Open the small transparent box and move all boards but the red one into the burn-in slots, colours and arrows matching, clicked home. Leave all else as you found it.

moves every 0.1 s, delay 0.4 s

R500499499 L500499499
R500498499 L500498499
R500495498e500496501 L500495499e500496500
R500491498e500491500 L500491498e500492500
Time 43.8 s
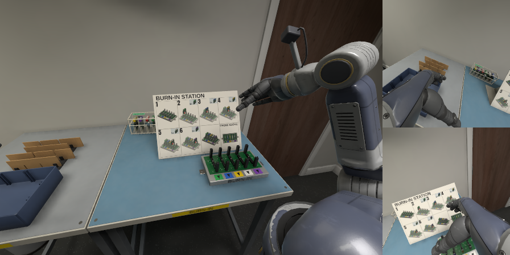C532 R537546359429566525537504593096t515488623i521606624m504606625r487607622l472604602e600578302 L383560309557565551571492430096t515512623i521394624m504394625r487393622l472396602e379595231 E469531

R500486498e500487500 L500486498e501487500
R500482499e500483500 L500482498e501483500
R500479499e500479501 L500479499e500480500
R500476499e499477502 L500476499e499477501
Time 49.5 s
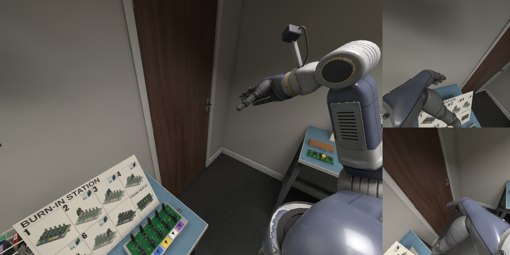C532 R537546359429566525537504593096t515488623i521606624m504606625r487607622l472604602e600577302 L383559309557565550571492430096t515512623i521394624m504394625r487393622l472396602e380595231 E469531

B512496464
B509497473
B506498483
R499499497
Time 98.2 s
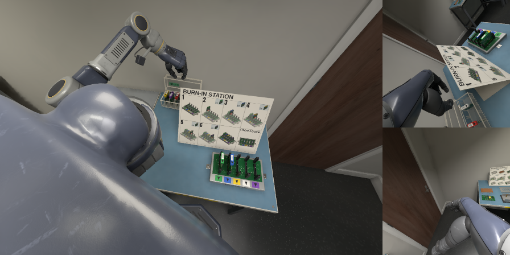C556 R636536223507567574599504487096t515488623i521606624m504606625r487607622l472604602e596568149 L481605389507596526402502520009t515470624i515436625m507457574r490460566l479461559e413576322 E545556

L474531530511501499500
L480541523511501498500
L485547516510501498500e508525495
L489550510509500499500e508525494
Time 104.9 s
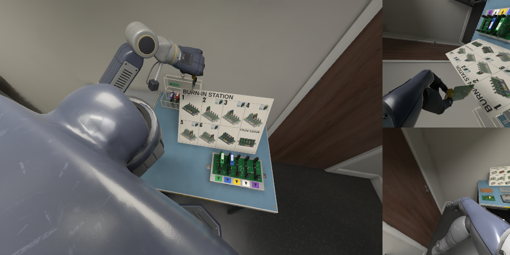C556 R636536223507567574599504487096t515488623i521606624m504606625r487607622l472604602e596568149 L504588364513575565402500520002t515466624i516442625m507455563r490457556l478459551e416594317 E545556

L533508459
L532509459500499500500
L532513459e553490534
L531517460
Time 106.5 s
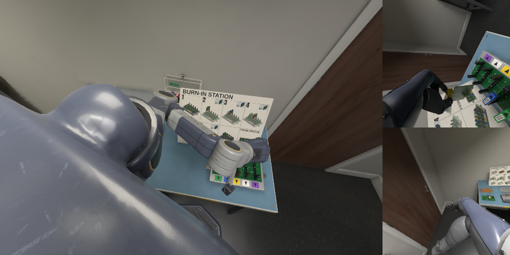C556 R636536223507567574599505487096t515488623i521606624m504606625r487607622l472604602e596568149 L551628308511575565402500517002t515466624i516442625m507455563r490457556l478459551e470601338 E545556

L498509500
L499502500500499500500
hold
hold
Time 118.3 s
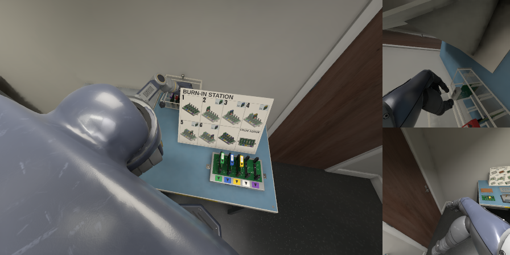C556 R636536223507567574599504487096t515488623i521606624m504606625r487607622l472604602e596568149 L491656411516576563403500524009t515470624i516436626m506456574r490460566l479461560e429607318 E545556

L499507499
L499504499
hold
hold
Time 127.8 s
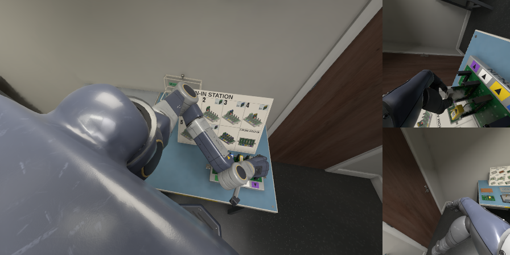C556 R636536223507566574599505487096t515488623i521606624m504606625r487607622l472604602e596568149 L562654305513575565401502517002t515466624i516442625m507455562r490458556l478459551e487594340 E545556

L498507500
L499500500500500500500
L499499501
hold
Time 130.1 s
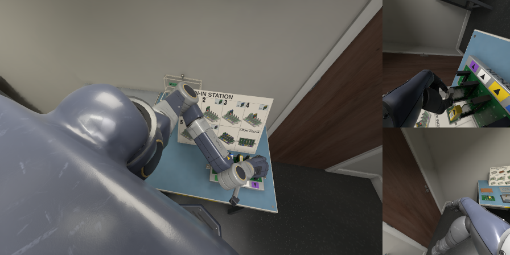C556 R636536223507566574599504487096t515488623i521606624m504606625r487607622l472604602e595568149 L562655306513574565402502517005t516467624i516440626m507455562r490458556l478459551e488594340 E545556

hold
L499501499t499500500i499499500m500500502r500502502l501502502
Lm500502507r500501506l500502505
Lt499501500i500498500m500501505r500501505
Li500499500m500501507
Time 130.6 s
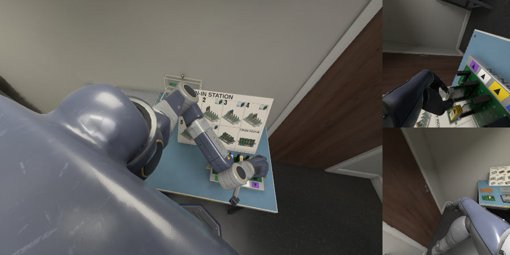C556 R636536223507566574599505487096t515488623i521606624m504606625r487607622l472604602e596568149 L562655306513575565402502517007t516469624i516439626m507455562r490458556l478459551e488594340 E545556

Lm500499504r500500502l500499503
L498494500r500500502l500499503
L498484500m500500502
L498470500m500500502r500500502
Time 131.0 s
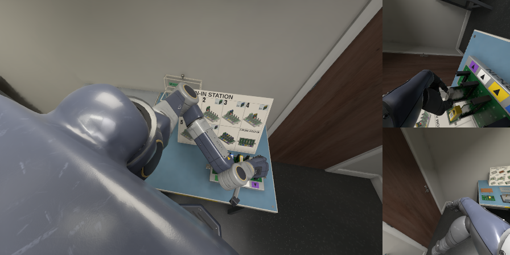C556 R636536223507566574599505487096t515488623i521606624m504606625r487607622l472604602e596568149 L562655305513575565401502517008t515470624i515437626m507456568r491460561l478461555e488594340 E545556

L498458501r500500502e501481509
L493452507m499500502r500500503l501501501e495475512
L485453515e482472516
L477461525l501501501e465470518
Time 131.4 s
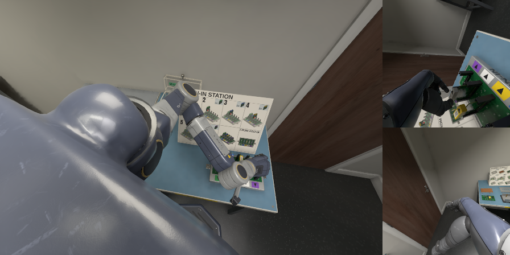C556 R636536223507566574599505487096t515488623i521606624m504606625r487607622l472604602e596568149 L562648305513575565402502517009t515470624i515436626m507456572r491460564l478460558e488591341 E545556

L470473534e448469516
L466481539e435468511
L465484540e430466503
L464486540e430462493
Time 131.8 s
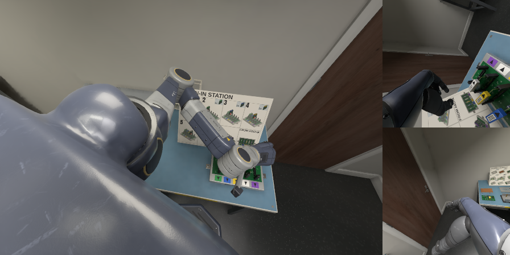C556 R636536223507566574599505487096t515488623i521606624m504606625r487607622l472604602e595568149 L558630310513575565402502517008t515470624i515436626m506456574r491460566l479461559e484583345 E545556

Re500499500 L464486540e430459484
L465485540498496500500e440459477
L467485540494488500500e455460477
L468485541491481501500
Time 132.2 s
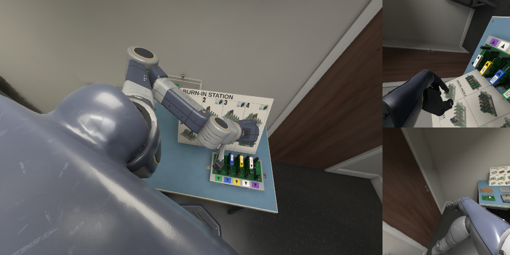C556 R636536223507566574599504487096t515488623i521606624m504606625r487607622l472604602e596568148 L542621329513575565402502517008t515470624i515436626m506456574r491460566l479461560e450564348 E545556

L468485542489476500500
L468485542487472499500e479485482
L469486540486470498500e481495486
L469487538486470496500e485506489
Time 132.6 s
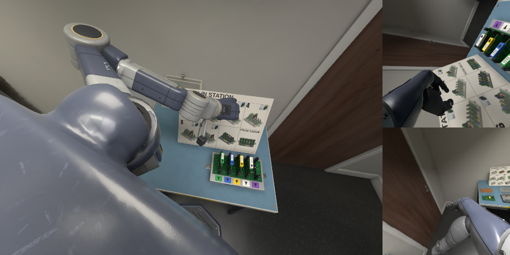C556 R636536223507566574599504487096t515488623i521606624m504606625r487607622l472604602e596568149 L529616345505579562400503505008t515470624i515436626m506456574r491460566l479461560e432551341 E545556

L470488537487470494500e487508491
L471490535488470493500e490504493
L472492533489470492500e494502495
L472493533490470490500e494503495
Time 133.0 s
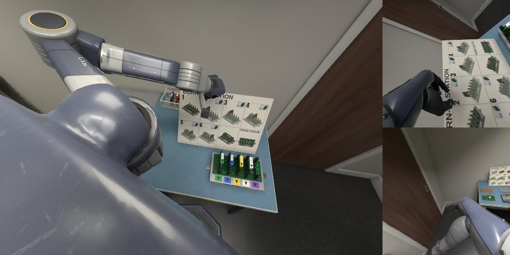C556 R636536223507566574599504487096t515488623i521606624m504606625r487607622l472604602e596568149 L514610362485589542407502463008t515470624i515436626m506456574r491460566l479461560e422542332 E545556

L473494532491470489500
L472495531492470488500
L471496531494470488500e496506497
L471497531497469490500
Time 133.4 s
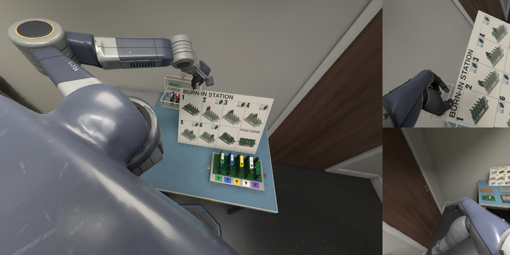C556 R636536223507567574599504487096t515488623i521606624m504606625r487607622l472604602e596568149 L500606378484598514438501422008t515470624i515436626m506456574r491460566l479461560e417545328 E545556

L471498531499468494500
L472500532500467497500e512497511
L472503532500467499500
L472508532501467499500
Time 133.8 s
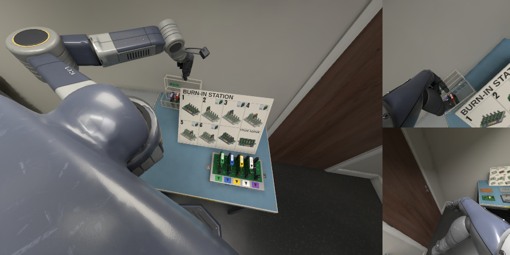C556 R636536223507567574599504487096t515488623i521606624m504606625r487607622l472604602e596568148 L488604392499600500480500402008t515470624i515436626m506456574r491460566l479461560e415548326 E545556

L472515531501466499500
L475524527501466500500e524511520
L479534523501467500500e526517520
L484542517502468500500e527524519
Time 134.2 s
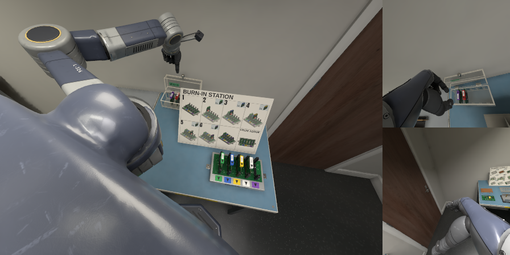C556 R636536223507567574599504487096t515488623i521606624m504606625r487607622l472604602e596568149 L476606406503600500531499405008t515470624i515436626m506456574r491460566l479461560e420549332 E545556

L489549511502468500500e530529517
L495553505502470500500e534533516
L498554501501472500500e536535513
L500550499501477500500e534531509
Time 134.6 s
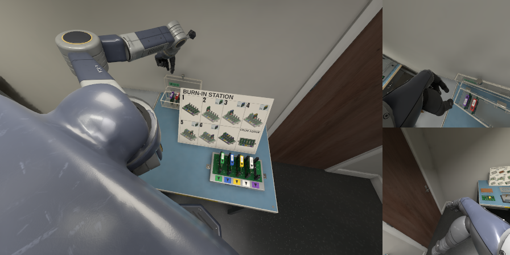C556 R636536223507567574599504487096t515488623i521606624m504606625r487607622l472604602e596568148 L466621417503600503573499432008t515470624i515436626m506456574r491460566l479461560e431557340 E545556

L500544498501484500500e528527505
L500533498501491500500
L499523498
L499513499
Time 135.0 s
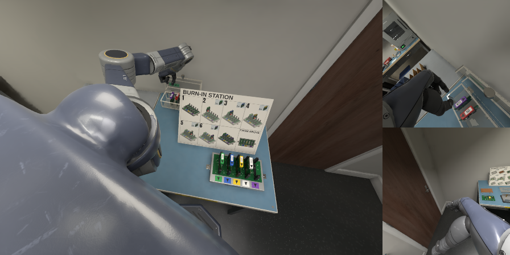C556 R636536223507567574599504487096t515488623i521606624m504606625r487607622l472604602e596568148 L465644418502600505595500468008t515470624i515436626m506456574r491460566l479461560e445571346 E545556

hold
hold
L500499499
hold
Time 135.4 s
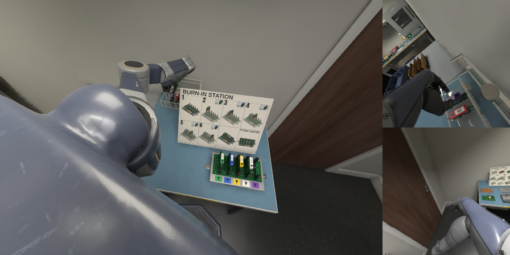C556 R636536223507567574599504487096t515488623i521606624m504606625r487607622l472604602e596568148 L465655418501600506597500476008t515470624i515436626m506456574r491460566l479461560e450577346 E545556

hold
hold
hold
L500498499
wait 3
L499505499
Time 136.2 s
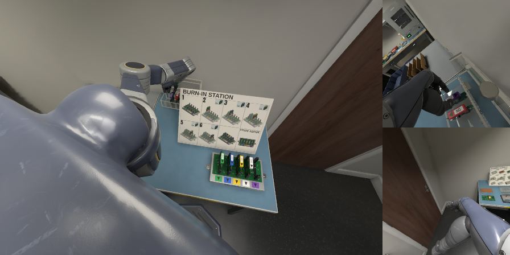C556 R636536223507567574599504487096t515488623i521606624m504606625r487607622l472604602e596568148 L465655418501600506597500475008t515470624i515436626m506456574r491460566l479461560e451577346 E545556

L498510499
L499512499
L500510499
L500507499
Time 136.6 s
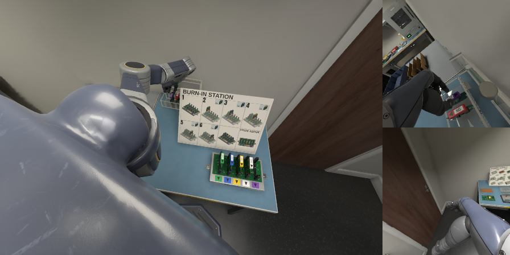C556 R636536223507567574599504487096t515488623i521606624m504606625r487607622l472604602e596568148 L465655419501600506597500475008t515470624i515436626m506456574r491460566l479461560e451577346 E545556

L499503499501499500500
hold
hold
hold
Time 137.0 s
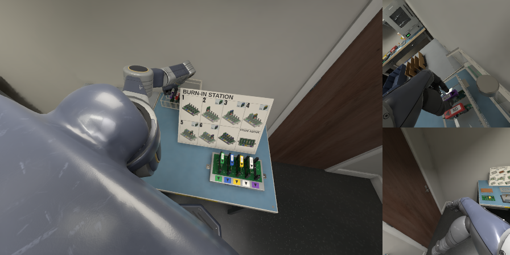C556 R636536223507567574599504487096t515488623i521606624m504606625r487607622l472604602e596568148 L465661418501600506597500475008t515470624i515436626m506456574r491460566l479461560e453581346 E545556

L499500499t500496500i501506500
hold
Li501506500
Lt500501500
Lt500496499i500506498r499500499
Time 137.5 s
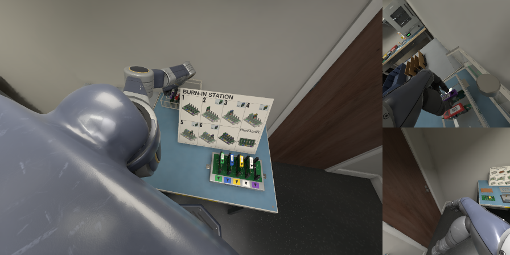C556 R636536223507567574599504487096t515488623i521606624m504606625r487607622l472604602e596568148 L465661418501600507597500476008t515469624i516437626m506456574r491460566l479461560e453581346 E545556

Lt501490497i501510496m501500497r500500497l500500497
Lt501486496i501512495
Li502511496m500500497r500500497l501500497
Li502511496m500500497r500500497l501499497
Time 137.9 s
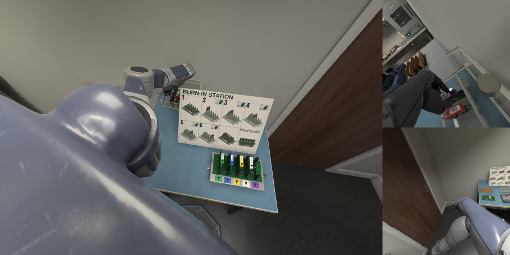C556 R636536223507567574599504487096t515488623i521606624m504606625r487607622l472604602e596568148 L465661418501600507597500476004t515468624i516442626m506456574r490460566l479461560e453581346 E545556

Lm500500497
Li502512496m500500497r500500497l500500498
Lm500500497r500500497l500500498
hold
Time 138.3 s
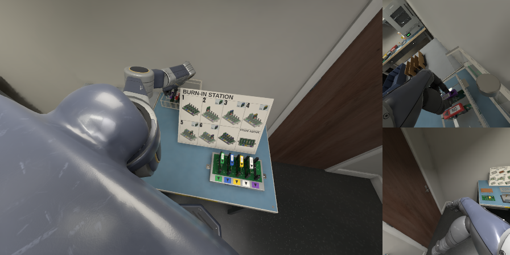C556 R636536223507567574599504487096t515488623i521606624m504606625r487607622l472604602e596568148 L465661418501600507597500476002t515467624i516443625m506456571r490460563l479461556e453581346 E545556

L500495499m500500497r500499497l500499498
L500486499
L499474499t501487496m500500497l500499498e491484502
L499462499r499499499e489477503
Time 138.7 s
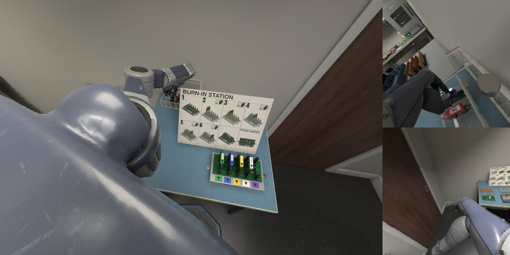C556 R636536223507567574599504487096t515488623i521606624m504606625r487607622l472604602e596568148 L465661418501600507597500476003t515467624i516443625m506456567r491460559l479460553e453581346 E545556

L499453499499501499500e486474501
L500448498499504499500e484472500
L502446496499507500500m500499499r500499499l500499500e484471498
L504445495500511501500e484470497
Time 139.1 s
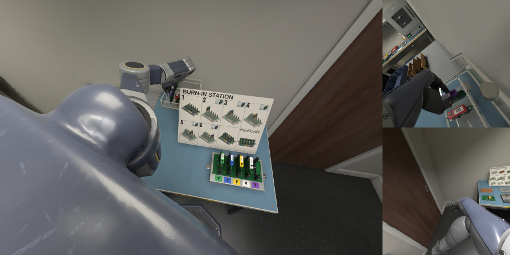C556 R636536223507567574599504487096t515488623i521606624m504606625r487607622l472604602e596568148 L465653418501600507597501476003t515467624i516443625m507456564r491459557l479459552e451577346 E545556

L506447492500514500500e481469493
L509449488499516500500e481471491
L513449485499518500500e484473491
L517452481499519500500e486474490
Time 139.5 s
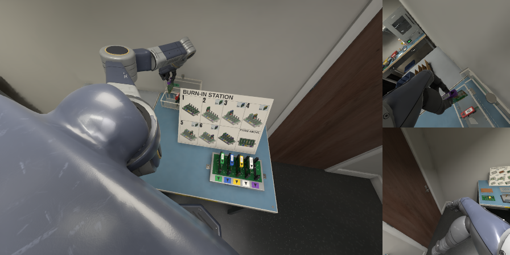C556 R636536223507567574599504487096t515488623i521606624m504606625r487607622l472604602e596568148 L466628417502600506594500466003t515467624i516443625m507455563r490458556l478458551e441562345 E545556

L521456476499520501500e488473489
L525461472499522501500e490479490
L528467468498523500500e490491492
L530473466498523500500e493501496
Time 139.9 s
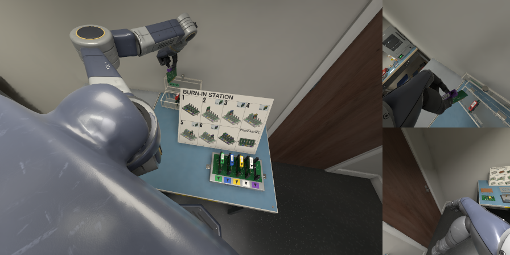C556 R636536223507567574599504487096t515488623i521606624m504606625r487607622l472604602e596568148 L472605411503600505582500442003t515467624i516443625m507455563r490458556l478458551e433549341 E545556

L533479464499524501500e495503498
L534484462499525501500
L535488461499526501500
L536493461499526501500
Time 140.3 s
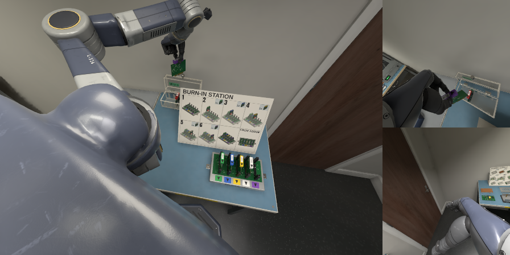C556 R636536223507567574599504487096t515488623i521606624m504606625r487607622l472604602e596568149 L485590398503600502557500418003t515467624i516443625m507455563r490458556l478458551e429544337 E545556

L537496460499527500500
L537498460499527500500
L536499460500527500500
L536500460500527500500e513504508
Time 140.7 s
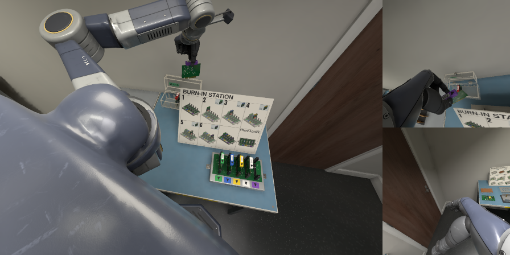C556 R636536223507567574599504487096t515488623i521606624m504606625r487607622l472604602e596568149 L500585381501600501521500402003t515467624i516443625m507455563r490458556l478458551e429544337 E545556

L535500460499527500500e514502508
L536499459499528499500e516504509
L536499460499528498500e519505509
L535500460499527498500
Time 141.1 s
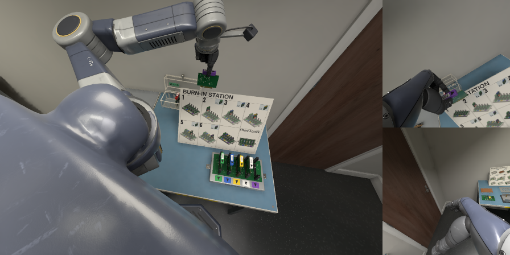C556 R636536223507567574599504487096t515488623i521606624m504606625r487607622l472604602e596568149 L515585366500600500485500401003t515467624i516443625m507455563r490458556l478458551e432546340 E545556

L535501460499526499500
L535503461499526499500e528508511
L535507461499525499500e529508510
L535511461498525499500e533509508
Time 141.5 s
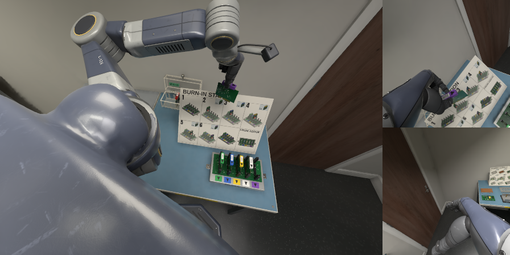C556 R636536223507567574599504487096t515488623i521606624m504606625r487607622l472604602e596568149 L533585346501600499441500419003t515467624i516443625m507455563r490458556l478458551e442548345 E545556

L534515462498524499500e534514507
L532521464499523499500e534516505
L529528467499522499500e531520503
Re500499500 L526533471499521499500t503487496i502511496r500499499e527525501
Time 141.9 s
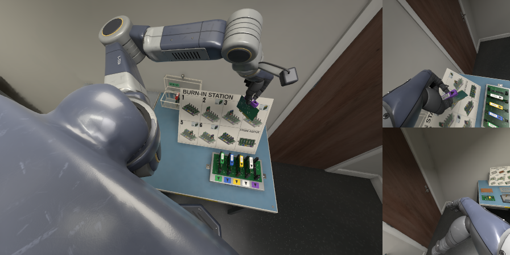C556 R636536223507567574599504487096t515488623i521606624m504606625r487607622l472604602e596568149 L550588329501600497415499448003t515466624i516443625m507455563r490458556l478458551e456551349 E545556

L523539474499520498500e522528499
L519544479499518499500e517530498
L514548483499517499500e513531496
L510550487499515499500e509530495
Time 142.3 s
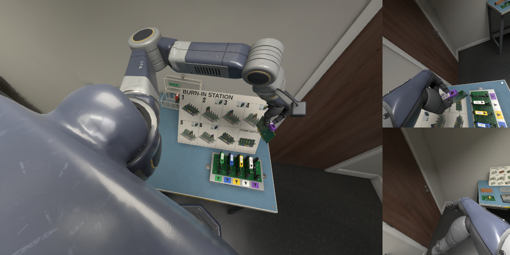C556 R636536223507567574599504487096t515488623i521606624m504606625r487607622l472604602e595568148 L563600314500600495402499480003t515466624i516443625m507455563r490458556l478458551e470560351 E545556

L507549492499513499500e506528494
L504546496499510500500e503525494
L501539498500506500500e501521495
L499530499500502499500e500517495
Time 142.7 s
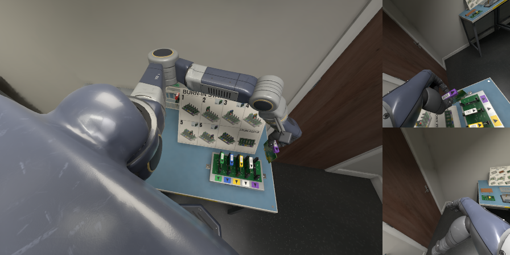C556 R636536223507567574599505487096t515488623i521606624m504606625r487607622l472604602e595568148 L571620306499600494400499506003t516466624i517442626m507455563r490457556l478458551e476572349 E545556

L499523500e499513496
L498519500
L498513500
hold
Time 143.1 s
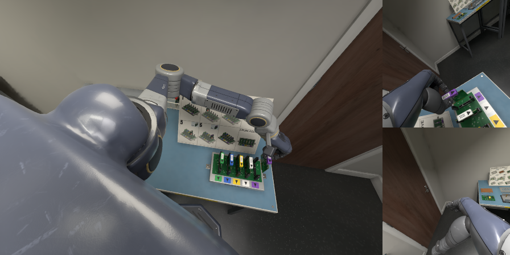C556 R636536223507567574599505487096t515488623i521606624m504606625r487607622l472604602e595568148 L573638304498600493401500517003t516466624i517442626m507455563r490457556l478458551e477581347 E545556

hold
hold
hold
hold
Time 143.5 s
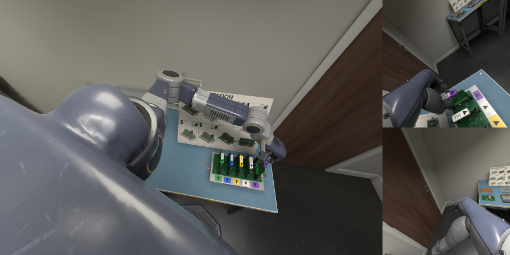C556 R636536223507566574599504487096t515488623i521606624m504606625r487607622l472604602e595568148 L573644304499600493401500517003t516466624i517442626m507455563r490457556l478458551e477585346 E545556

L498499501
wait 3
L499500500
L499501501501499499500
L499502502501498499500
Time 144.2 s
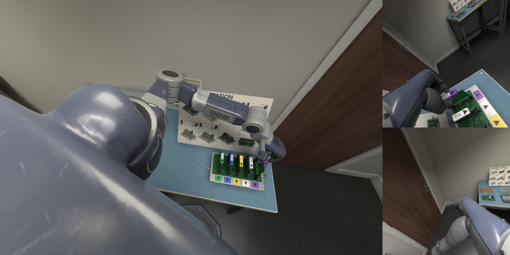C556 R636536223507566574599505487096t515488623i521606624m504606625r487607622l472604602e595568148 L573644305499600493401500516003t516466624i517442626m507455563r490457556l478458551e477585346 E545556

L499504501
L499505500
L498505499
L498505500
L499505500
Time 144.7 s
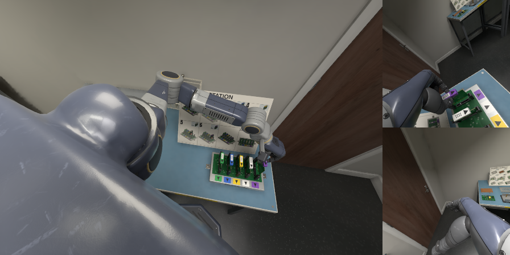C556 R636536223507566574599505487096t515488623i521606624m504606625r487607622l472604602e595568148 L573645305500600494401501515003t516466624i517442626m507455563r490457556l478458551e476586346 E545556

L499505500
L498505500
L498505500
L499505500
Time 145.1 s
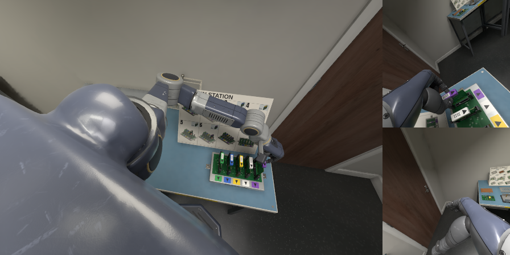C556 R636536223507566574599505487096t515488623i521606624m504606625r487607622l472604602e595568148 L573647305500600494401501515003t516466624i517442626m507455563r490457556l478458551e476587345 E545556

L499505500
L498505500
L498505500
L499505500
